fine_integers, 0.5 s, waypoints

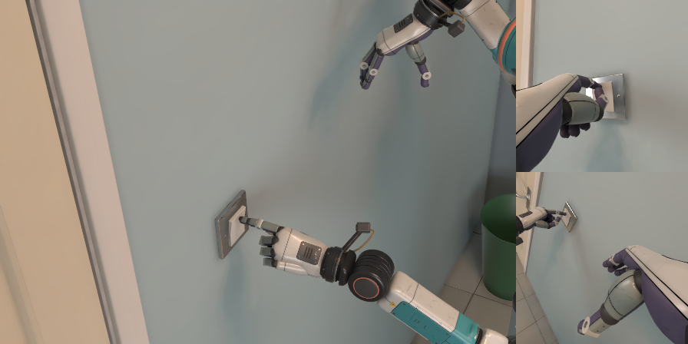R 377 61 1600, 0 0 -100, 100 0 0, 93, tips 15 -10 122, 21 103 119, 4 105 123, -13 105 119, -28 101 98. L 636 270 1394, 68 -60 -42, -65 -24 -72, 0, tips 33 -78 94, 29 -110 116, 5 -29 74, -8 -26 69, -19 -29 64. Camera 544 1484 2482, 6 -79 -61, -100 -3 -6
37734,6076,160045,-22212,-22214,8,9310,1482,-971,12204,2128,10338,11906,393,10506,12291,-1256,10535,11947,-2838,10148,9843,63578,27040,139366,-17550,18722,-16306,0,3312,-7812,9413,2874,-11015,11581,547,-2860,7406,-807,-2618,6878,-1908,-2852,6415

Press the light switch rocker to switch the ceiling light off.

37694,6101,160053,-22212,-22215,8,9310,1481,-970,12205,2128,10337,11907,393,10506,12291,-1256,10535,11947,-2838,10148,9844,65626,25910,139413,-17559,18719,-16295,0,3311,-7807,9410,2883,-11078,11570,542,-2850,7427,-825,-2618,6856,-1830,-2851,6446
